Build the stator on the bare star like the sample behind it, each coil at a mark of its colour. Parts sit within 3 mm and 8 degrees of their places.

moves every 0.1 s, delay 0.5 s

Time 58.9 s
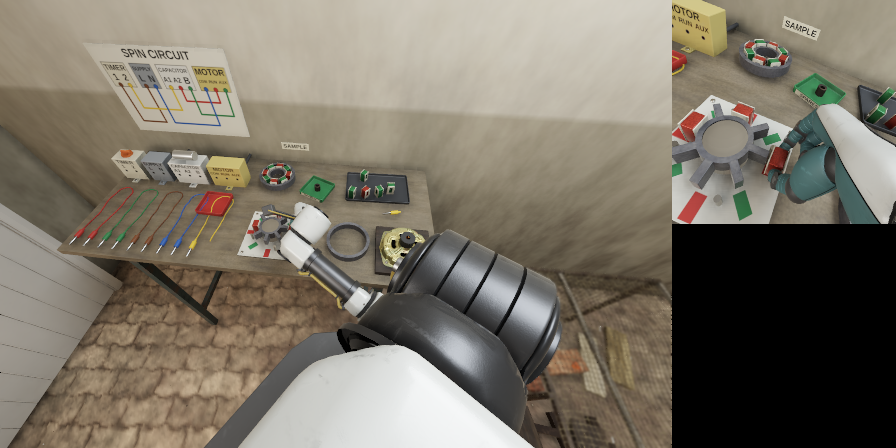C552 R466657365463593507510497599011t515529624i515565625m506545563r490543556l478542551e533631278 E451552

R491498500
R494498500
hold
hold
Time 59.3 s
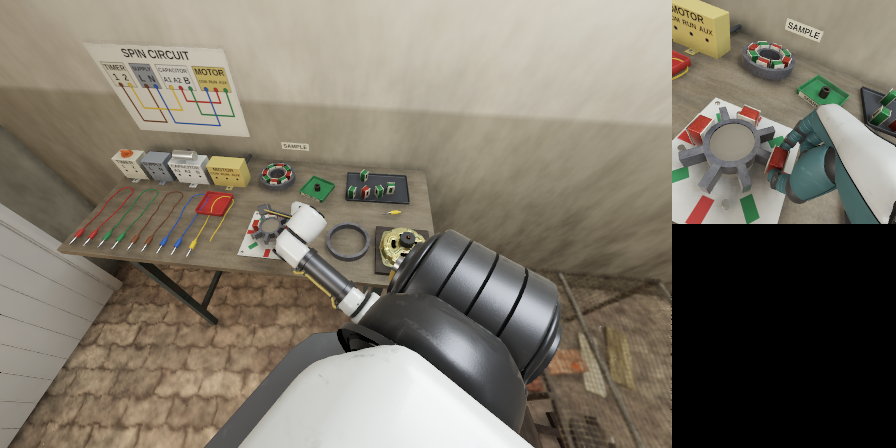C552 R463657366463592507511497599011t515529624i515565625m506545563r490543556l478542551e530631278 E451552

hold
R501498499
R501499499t500509498i501491498
Rt500503499i501497499
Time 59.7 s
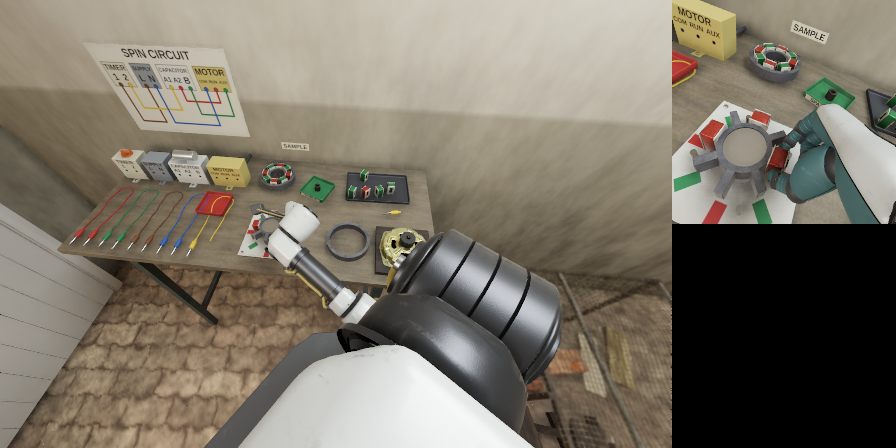C552 R459657366463593507510497599011t515529624i515565625m506545563r490543556l478542551e525632278 E451552

Rt500499500i500501500
Rt500497500i500503500
Rt501497500i500503500
Rt500498500
Rt500498500i500502500m500499504r500498504l500499503
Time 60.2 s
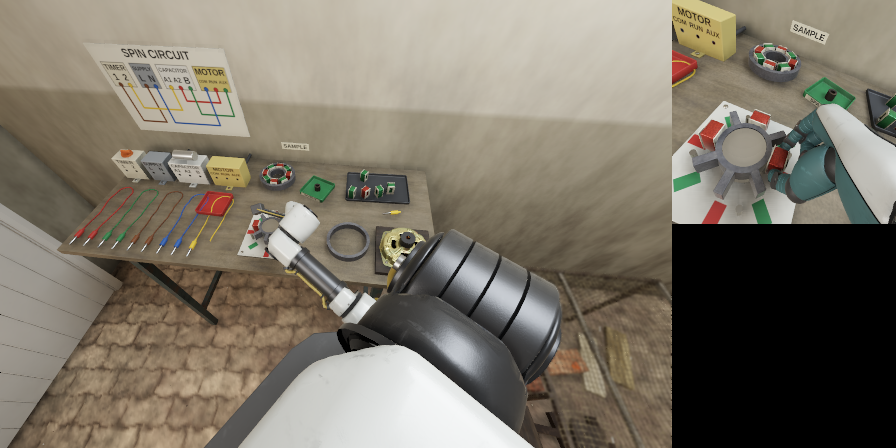C552 R459657366463592507511497599012t515529624i515565625m506545563r490543556l478542551e526632278 E451552

Rm500500506r500499503
Rt500498500m500500506r500498506l501498506
Ri500501500r500500504
R500497500m500500502r500500503l500500503
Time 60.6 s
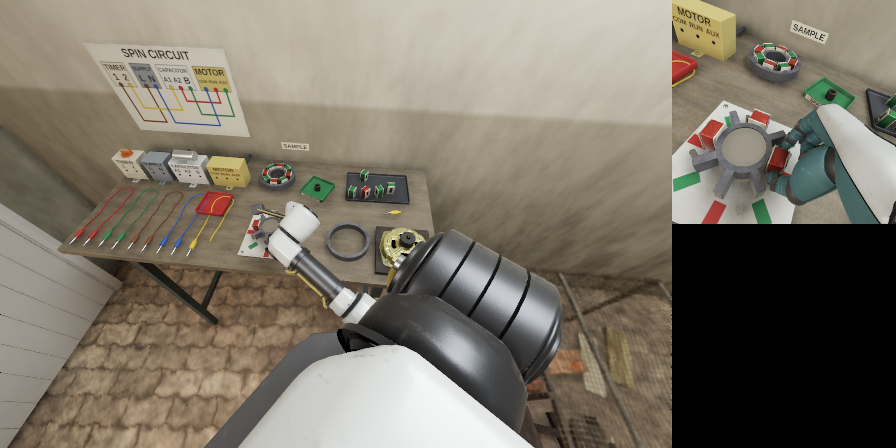C552 R460657366463592507511497599016t515526624i515568625m506545563r490543556l478542551e526632278 E451552

R505488504501501501500m500500502r500500502l500500502
R512480510501502501500i500501500m500500502r500500502
R526484521500504503500m500500502r500500502
R538492533500506504500t500502500m500500502r500500502l501500501
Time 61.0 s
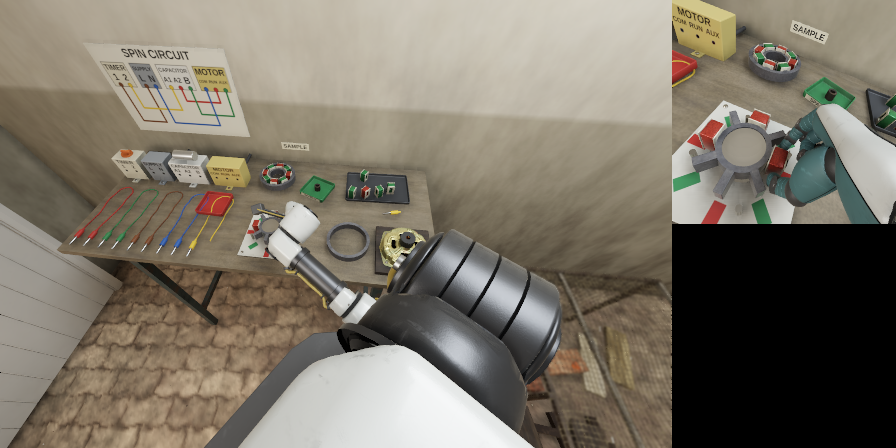C552 R460657366463592507511497599019t515524624i515570625m506545569r490541560l478540555e526632278 E451552

R544499539500508506500
R545501539501509507500r500499501
R546502539501510507500m500499501
R545501538501511507500
